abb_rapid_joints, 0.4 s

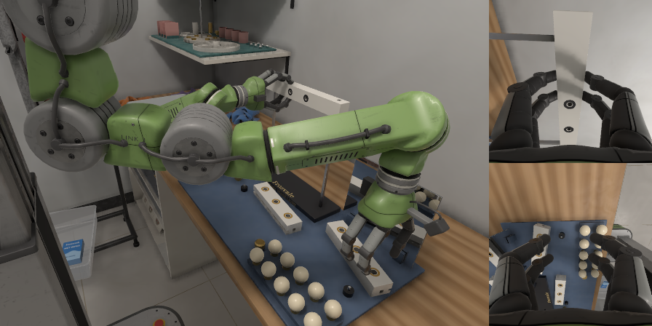R joints 32 -13 84 33 133 130 -79, 454 -429 979, 0 0 -100, -100 0 0, 59, tips 18 -38 147, 18 38 147, -18 38 147, -18 -38 147. L joints -23 -13 20 104 122 36 36, 625 72 1129, 100 0 0, 0 1 100, 33, tips 18 24 145, 18 -25 145, -18 -25 145, -18 24 145. Torso joints 794. Base. Camera 40 -646 1391, 46 74 -50, 86 -52 2
T_ROB_R: MoveAbsJ [31.9,-13.0,83.7,32.8,133.0,130.3,-78.9], vmax, fine, tool0;
T_ROB_R: g_MoveTo 59.4;
T_ROB_R: Set_thumb [18.4,-37.9,146.6];
T_ROB_R: Set_index [18.4,37.5,146.6];
T_ROB_R: Set_middle [-18.4,37.8,146.5];
T_ROB_R: Set_ring [-18.4,-37.8,146.5];
T_ROB_L: MoveAbsJ [-23.0,-12.8,20.0,104.2,121.8,35.8,36.1], vmax, fine, tool0;
T_ROB_L: g_MoveTo 32.5;
T_ROB_L: Set_thumb [18.4,24.0,144.9];
T_ROB_L: Set_index [18.4,-24.6,145.1];
T_ROB_L: Set_middle [-18.4,-24.8,145.1];
T_ROB_L: Set_ring [-18.4,23.8,145.1];
Set_torso [793.7];
Set_base [0.0,0.0,0.0];

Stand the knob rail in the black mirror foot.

T_ROB_R: MoveAbsJ [28.4,-15.7,84.6,35.4,132.9,130.9,-75.7], vmax, fine, tool0;
T_ROB_R: g_MoveTo 49.8;
T_ROB_R: Set_thumb [18.4,-32.9,145.6];
T_ROB_R: Set_index [18.4,30.5,145.6];
T_ROB_R: Set_middle [-18.4,30.8,145.5];
T_ROB_R: Set_ring [-18.4,-30.8,145.5];
T_ROB_L: MoveAbsJ [-23.1,-11.7,16.2,102.5,116.5,32.8,44.2], vmax, fine, tool0;
T_ROB_L: g_MoveTo 17.6;
T_ROB_L: Set_thumb [18.4,-14.0,123.9];
T_ROB_L: Set_index [18.4,28.4,109.3];
T_ROB_L: Set_middle [-18.4,28.3,109.3];
T_ROB_L: Set_ring [-18.4,-28.4,109.0];
Set_base [-0.2,0.0,0.0];
